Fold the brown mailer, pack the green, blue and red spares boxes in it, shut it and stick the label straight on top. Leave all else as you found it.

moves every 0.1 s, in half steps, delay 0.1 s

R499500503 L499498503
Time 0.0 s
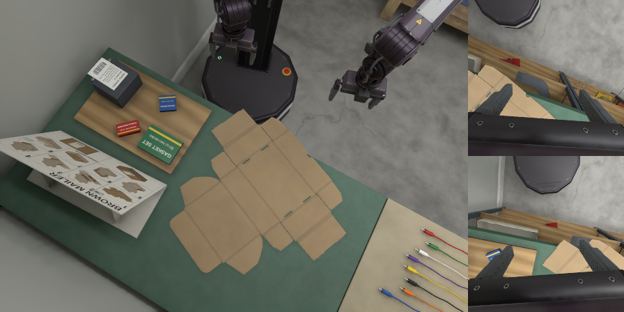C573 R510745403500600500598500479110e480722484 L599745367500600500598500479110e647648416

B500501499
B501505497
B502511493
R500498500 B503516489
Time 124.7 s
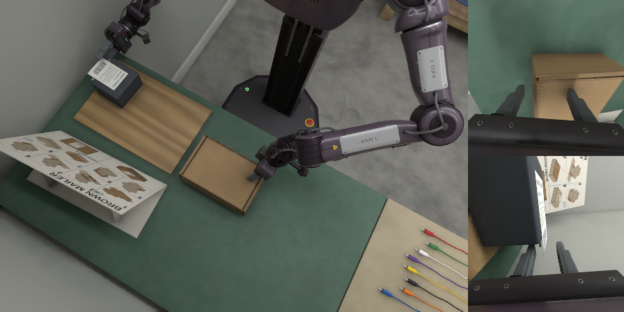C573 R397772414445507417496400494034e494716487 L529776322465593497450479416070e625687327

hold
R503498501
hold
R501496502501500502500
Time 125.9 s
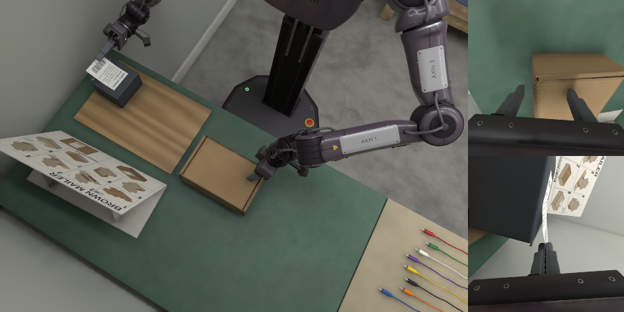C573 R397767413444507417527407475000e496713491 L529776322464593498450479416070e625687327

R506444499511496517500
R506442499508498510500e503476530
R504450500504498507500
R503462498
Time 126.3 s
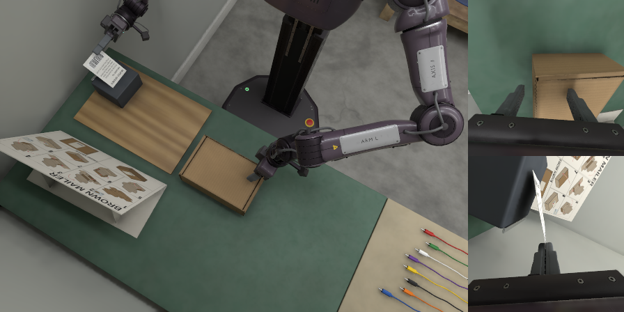C573 R398756413445507417539414467000e497708498 L529776322464593497450479416070e625687327

R502480499501500502500
hold
hold
R523490483502498508500 L504486500e499488494
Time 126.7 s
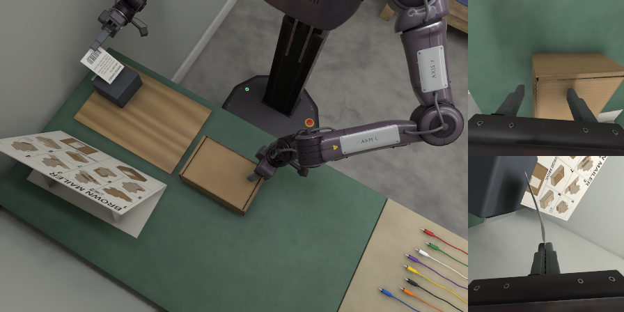C573 R399751412445507417541415466000e498706500 L529776322464593497450479416070e625687327

R543482462505494518500 L508468498
R566478445508492527500 L506450494503494501500
R581472432510492534500 L504444495507486501460
R587468426513492536500 L497446495512478500500
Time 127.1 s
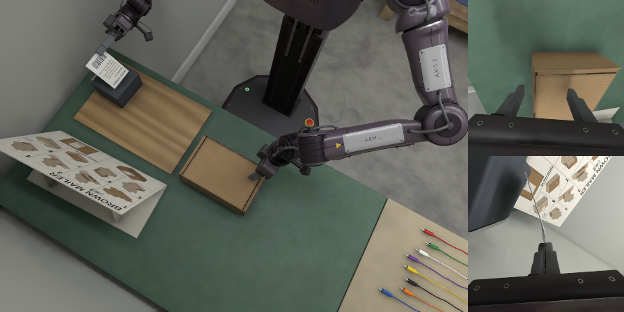C573 R406748405448504415552422464000e501706501 L530770321465594498452480415070e627684326

R586470425513490536500 L490454494516470500500
R584472426511490535500 L481460495519462501500
R584472426511490535500e498504497 L475466496522456502500
R585474427512490534500e493504495 L473468497524452503500
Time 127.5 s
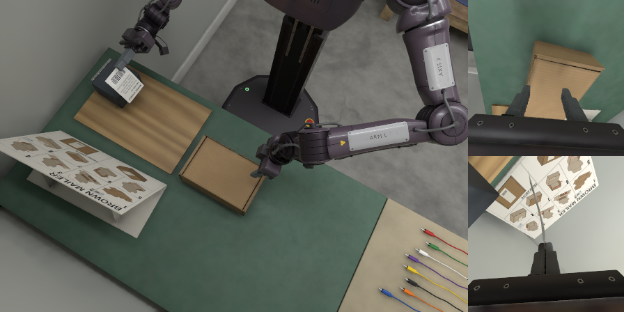C573 R425742388453499412573443462000e504707501 L528760320464593501472490405044e626682324

R585476427512490534500e491510489 L473468497526450502500
R585480427511490537500e492516482 L473468497526450502500
R585486427513492536500e491522475 L473468497526452502500
R584492428512492534500 L473468497526452502500
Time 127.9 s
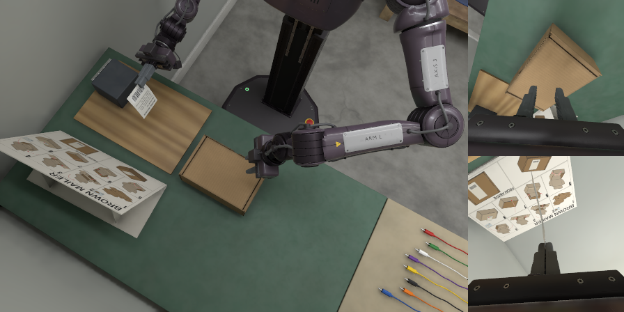C573 R443737371460496408588468464000e503709498 L522753319462593505509509401030e621683323

R584496428512490534500 L472468495525450500500
R583500431512490534500 L472468495523450501500
R583504431512490534500 L473466497524452503500
R583506431512490534500 L473468497526452502500
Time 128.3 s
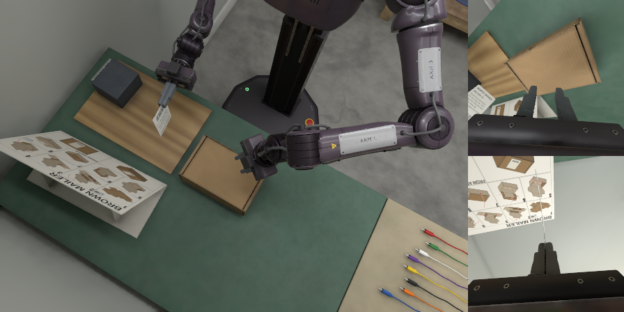C573 R461736355467495406595496468000e502714492 L515746318459591508544527414030e616684323

R583510431511492533500 L472468495526450502500e479496496
R581510432511492533500 L472468495524450503500
R581512432512490534500 L474466494523450501500
R581512432512490534500 L473468497525452500500
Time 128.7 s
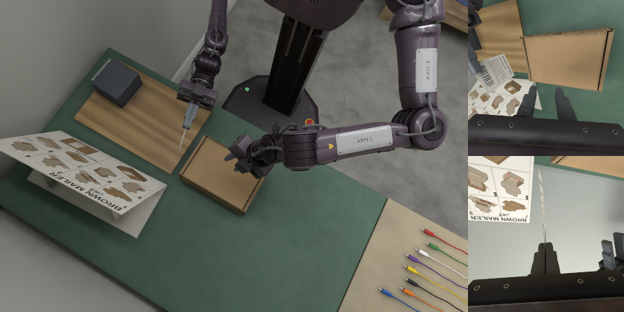C573 R479738339474496403594522474000e502721481 L509739316455589509571542443030e612683322

R578510434511492533500 L471468498524454503500
R564506446510492526500 L477476497520462503500
R546504463508494518500 L486482499514472501500
R523502483503496510500 L494488501507484501500
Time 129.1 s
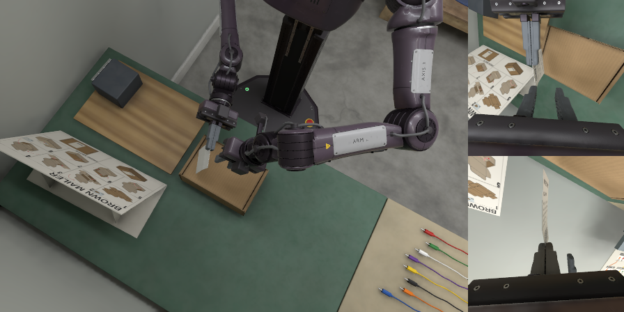C573 R495740325481499402587546483000e504726468 L503733315451587509584550477030e608684322

R508500498 L497494504
R502500503500500500500 L500498504500500500500
L499500503
hold
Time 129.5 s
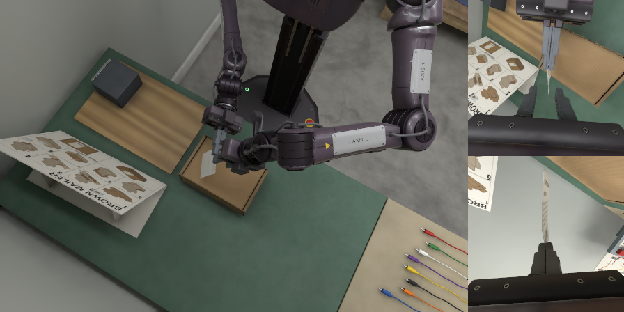C573 R499741322483500401585550485000e504726466 L502732315450586508585550485030e607684322

hold
hold
R497498504
R496500505
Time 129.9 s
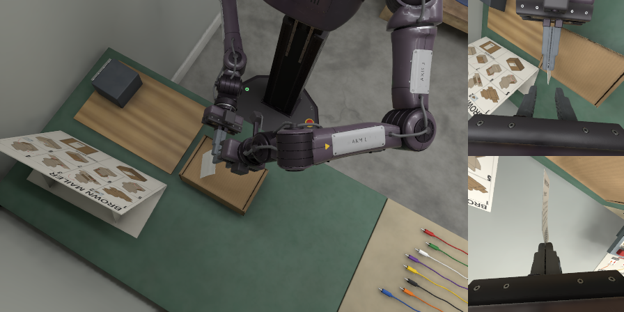C573 R498741322483500402585550485000e504726466 L502732315450586509585550485030e607684322

hold
hold
hold
L497506504
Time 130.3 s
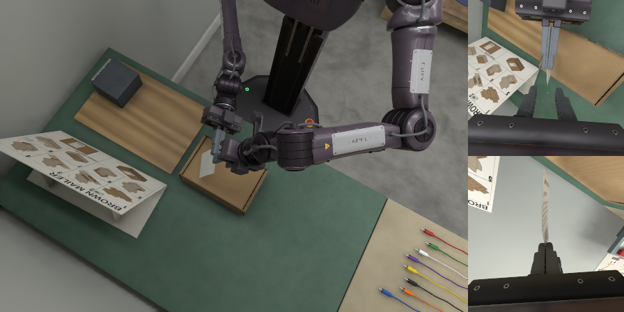C573 R498741323483500402585550485000e504726466 L502732315450586508585550485030e607684322

L491514505
L487522505
L484528504
L482530505
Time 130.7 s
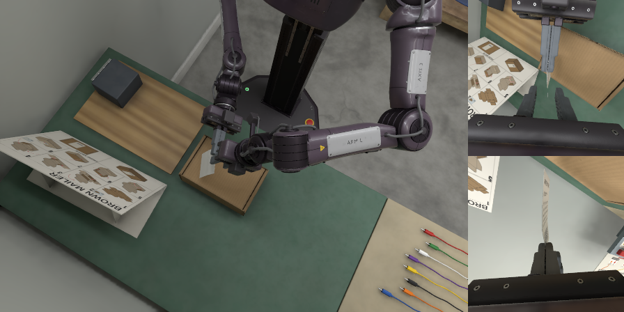C573 R498741323483500402585550485000e504726466 L500736315451587509585550485030e606686323

L482530505
L487524505
L491516505
R502498503 L495508503
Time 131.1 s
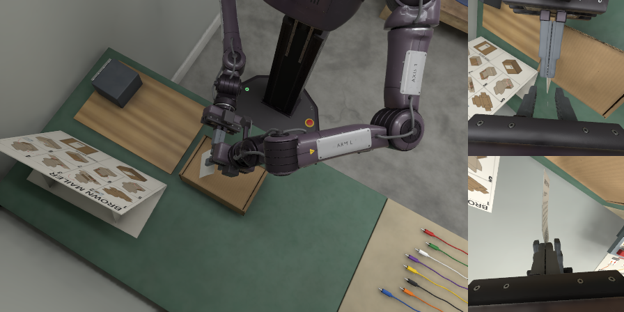C573 R498741322483500402585550485000e504726466 L496742316451587509585550485030e603688324

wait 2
L502498503500500500470
hold
L501498502
hold
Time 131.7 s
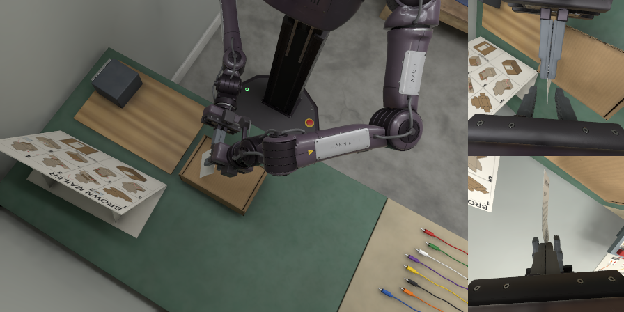C573 R498741323483500402585550485000e504726466 L496743316451586509585550485030e602689324

hold
hold
hold
hold
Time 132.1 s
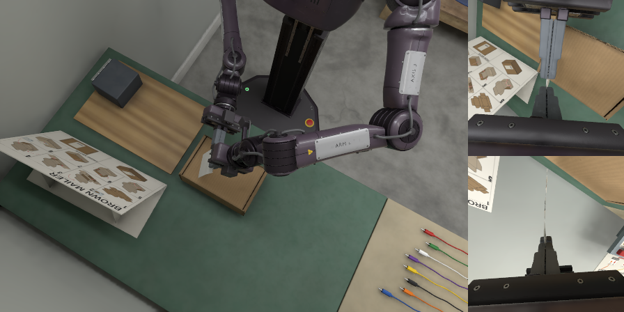C573 R498741323483500402585550485000e504726466 L496743316451586509585550485000e602689324

hold
hold
R501498502500500500524
hold
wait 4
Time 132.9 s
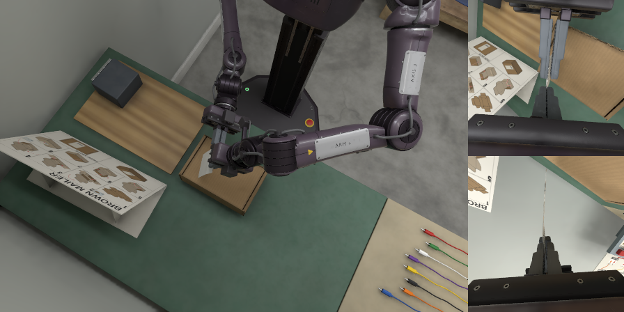C573 R498741323483500401585550485011e504726466 L496743316450586509585550485000e602689324

hold
hold
hold
hold
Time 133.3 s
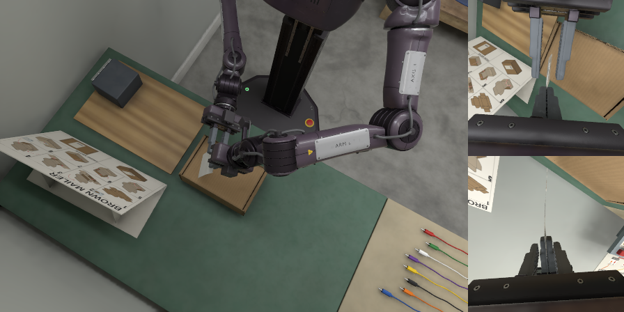C573 R498741323483500402585550485024e504726466 L496743316451586509585550485000e602689324

R502500512
R505498529
R501502543506496499500
R491512546514490497500
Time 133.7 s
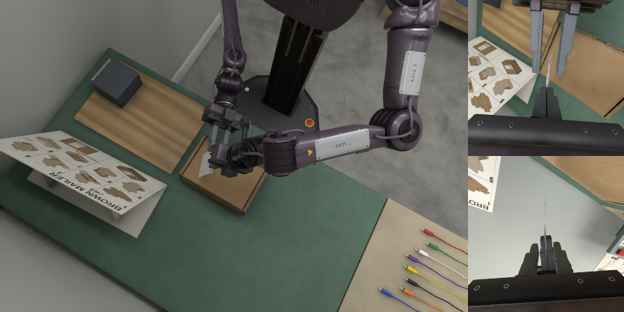C573 R498741325483500402585550485024e504726469 L496743316451586509585550485000e602689324

R473524533529482495500 L503496505494506497500
R454536516546470493500 L504494507484518493500
R445542501556464489500 L506490510475534489500
R448546492560464489500 L510490513465546483500e473462485
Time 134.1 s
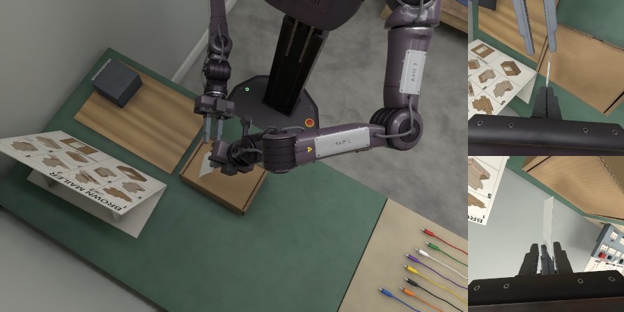C573 R494746332497522403588548508024e491721475 L497742316453588507585547477000e601687324

R462546485561464491476 L513488516460550481500e472442479
R479544475560464492500 L516488516460552481500e473428476
R492538465557466491500 L518492513462550482500e470424480
R507532459554468490500e472480326 L517496511465546483500e470432487
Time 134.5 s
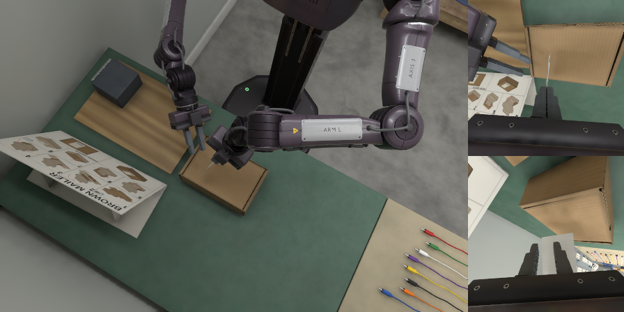C573 R485757329524561424583528549024e469717457 L499740319466594496574524437000e596676319

R513528458550470491500 L515498510466542484500e470452496
R517522465544474492500 L514500513463546484500e466456501
R513516474534478495500 L512504514462550480500e462454501
R508508489520486498500 L512508514459552479500
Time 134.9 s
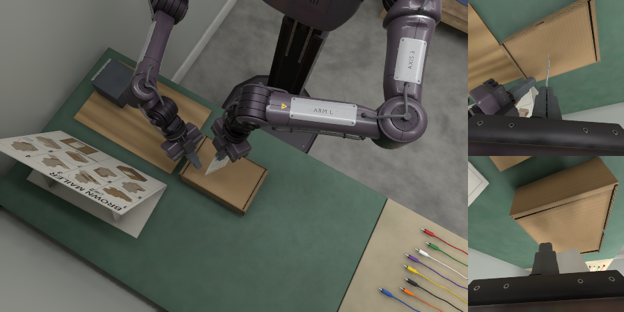C573 R486764319542580458570500571000e465710423 L502740321474594480548495412000e590663318

L511510517459554479500
L510512517459554479500
L509516516458552482500
L510520513458552482500
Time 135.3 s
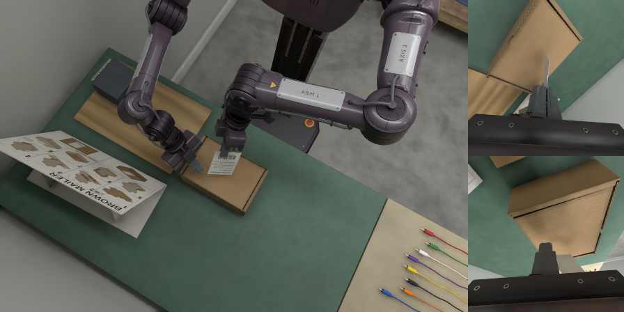C573 R487765318545583468566493575000e465706413 L504743324476589461507462408000e583658319

L510524513460552481500
L507520512468542484500e472494511
R503498501 L506514510475530489500
L504506507485516494500
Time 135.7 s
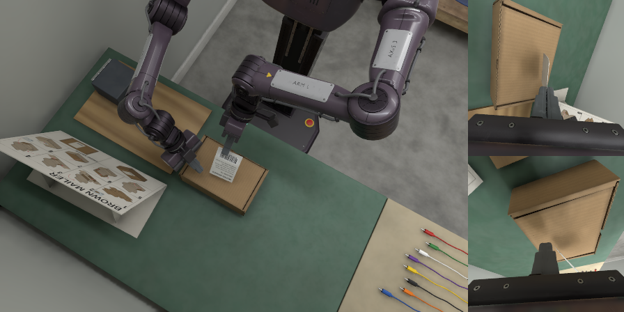C573 R487765318545583468566493575000e465706413 L505747326470579447469439427000e577657321

hold
L503500501
hold
hold
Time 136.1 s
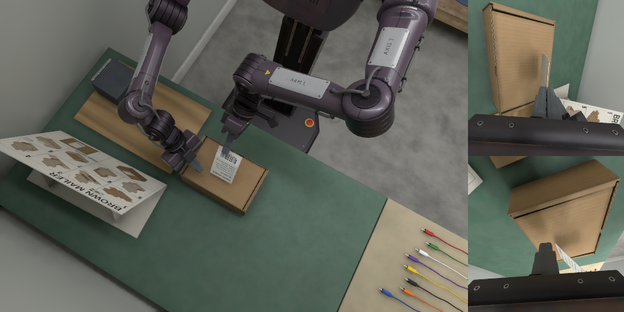C573 R487765318545583468566493575000e465706413 L505749327468576444462435434000e575657322

hold
hold
R504496503
hold
hold
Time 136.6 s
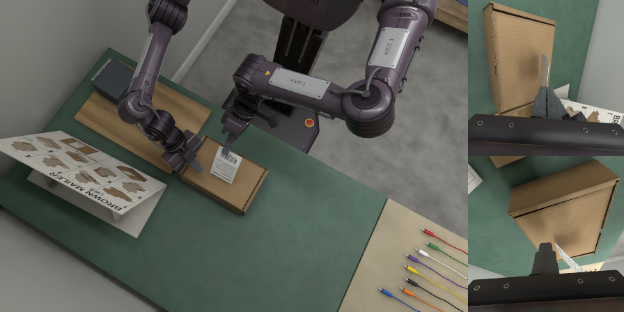C573 R487765318545583468566493575000e465706413 L505749327468576444462435434000e575657322

R503498501 L503500501
hold
L502502499498502501500
L500510496493502504500
L498518492488500507500
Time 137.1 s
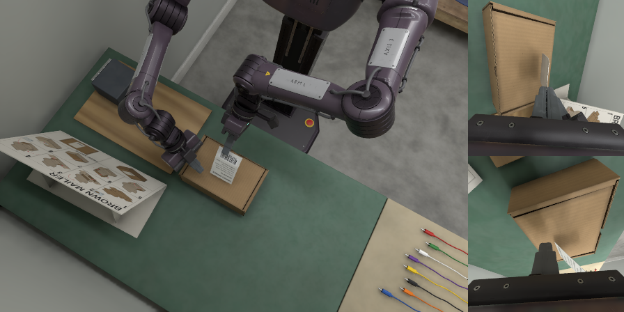C573 R487765318545583468566493575000e465706413 L505749327468576444462435434000e575657322

L493528488483500510500
L493532488481500511500
L495532491483500510500
R507500501 L499526498487500510500
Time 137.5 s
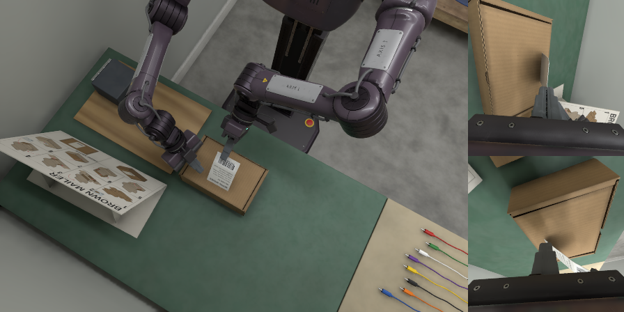C573 R487765318545583468566493575000e465706413 L504755324463567435466426442000e572663324

R519504494 L507524508
R531508485 L510522515498500501500e486510508
R541512479 L510522515
R543516478 L510522513
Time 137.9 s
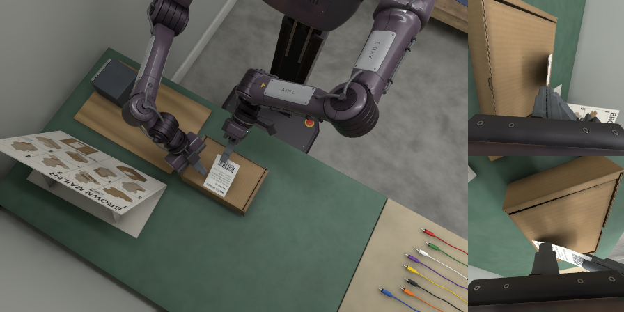C573 R490766316545583468566493575000e467706412 L504761325460561432470421447000e569667326

R538518481 L510522513
R525518488 L508520514
R514520497 L507514512
R505518502 L505508509
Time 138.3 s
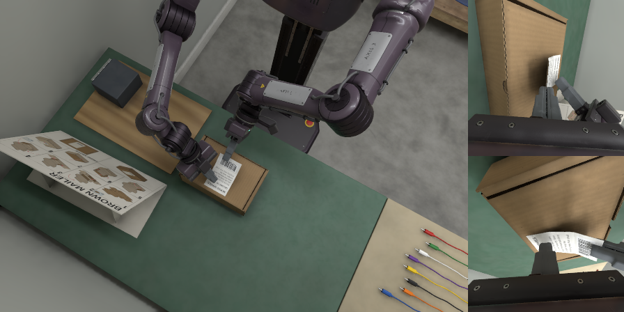C573 R498770311545583468566493575000e471706408 L506766327461561432469421447000e568670327

R504514503
R503508501 L501500502
hold
hold
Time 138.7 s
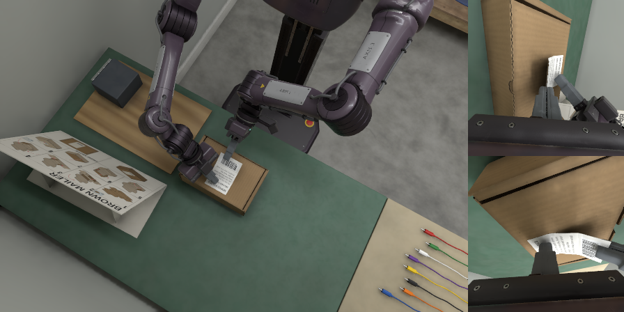C573 R498773311545583468566493575000e472707407 L506767328461561431469421447000e568671328

L501498502500500500520
hold
hold
hold
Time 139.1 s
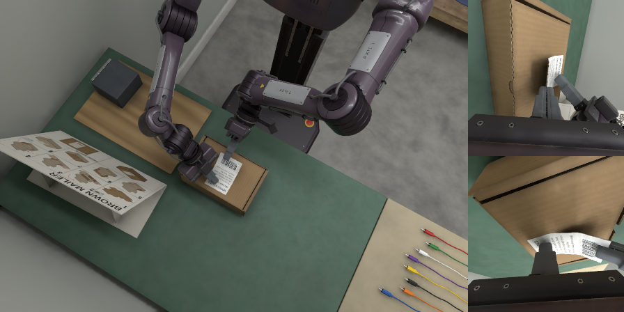C573 R498773311545583468566493575000e472706407 L506767328461561431469421447000e568672328

hold
hold
L503498501
L507492508
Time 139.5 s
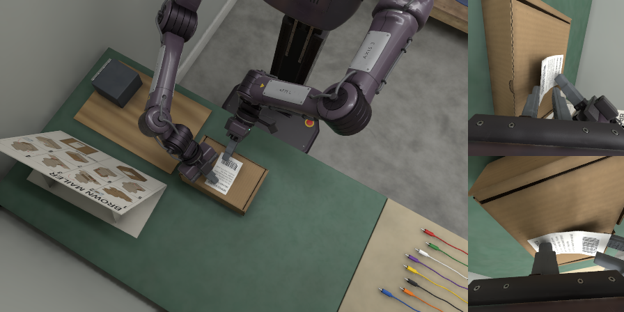C573 R498773311545583468566493575000e472706407 L506767328461561431469421447020e568672328

L511484517
L519478522503502501500
L525476520507504501500
L530482501514510501500e508418477
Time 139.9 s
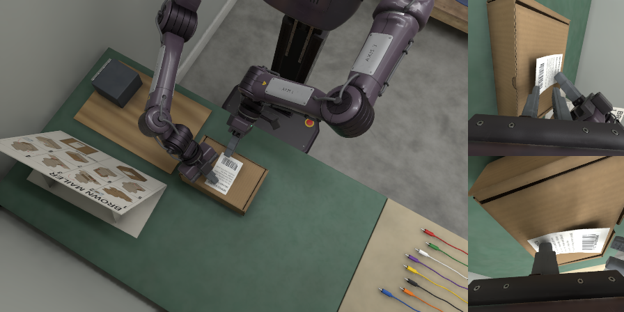C573 R498773311546583468566493575000e472706407 L508765331460562432469421447020e571673326

L537494480522516502500e496360481
L539500462526518502500e515358485
L533504461528518501500e579424470
L527504462526518502500e631484459
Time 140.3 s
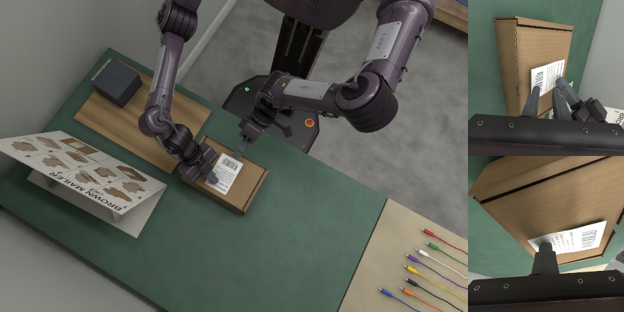C573 R498773311546583468566493575000e472706407 L515763328454570446464429439020e574651322

L525506459527520503500e640508468
L519512448534526504500e619508484
L513516440539530504500e600512495
L508518441537528505500e571524500
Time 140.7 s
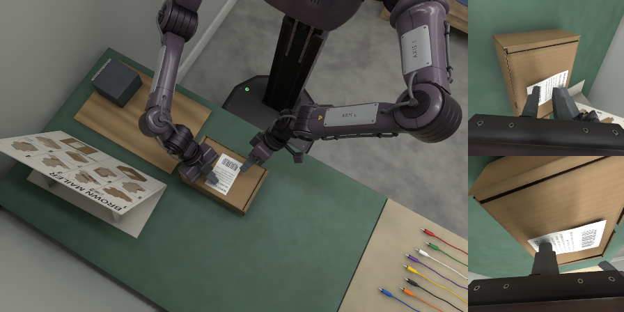C573 R498773311545583468566493575000e472706407 L520765319446579470455443431020e600649316

Re503498494 L506522449531522503500e542538502
L504526470520514503500e522544502
L503528489e508540502
L500524500502502499500e504532503
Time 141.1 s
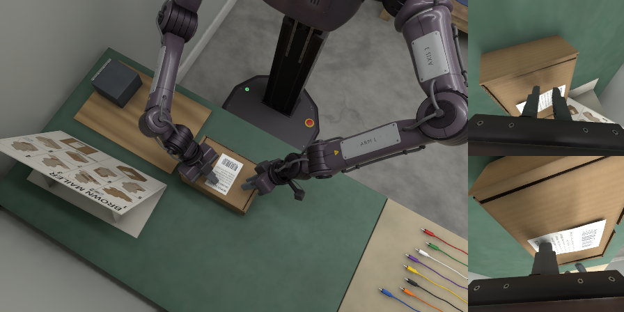C573 R498773311545583468566493575000e472707407 L521770308441581498444458429020e612656316

R501506506501502502500 L498516501e497526502
R505506513497506506500 L499512503e498516501
R511506524491510509500 Le496508500
R517508539488510511500
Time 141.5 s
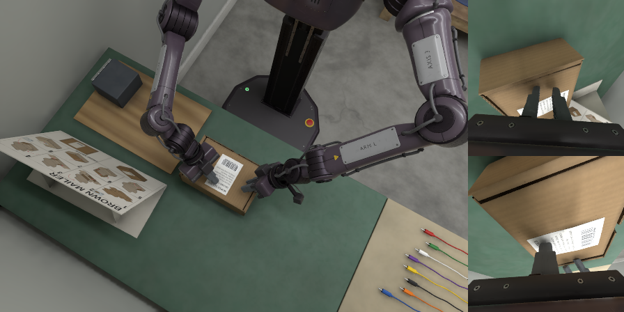C573 R498773311542584465568496574000e472708410 L521772307441581499444458429020e613660316

R522506547489510513500 L501510502
R526506554491510512500
R528506555491510512500
R528506555491510512500
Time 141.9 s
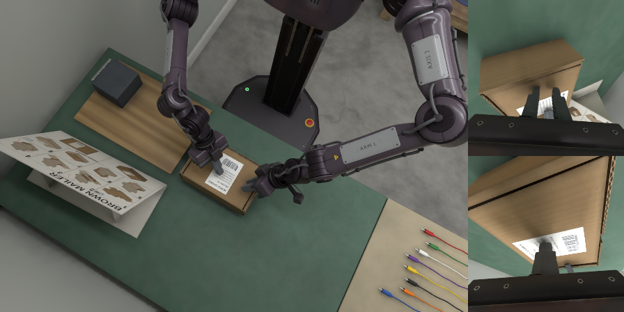C573 R502773319531583454573510567000e471716427 L521772307441581499443458429020e613660316

R528502551491510509500
R524486530496506505500
R514472497
R495472450
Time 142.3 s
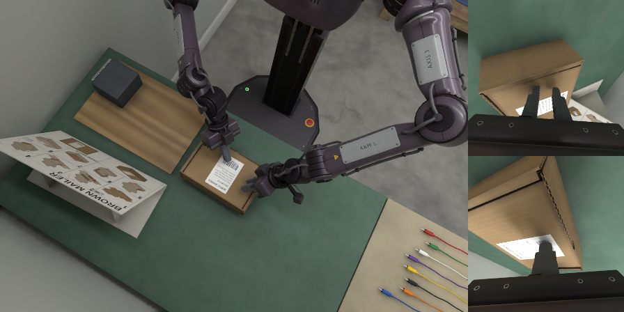C573 R508772329522582447577519561000e471719440 L521772308441581499443458429020e613660316

R483482416
R475494402
R475504409
R478514436
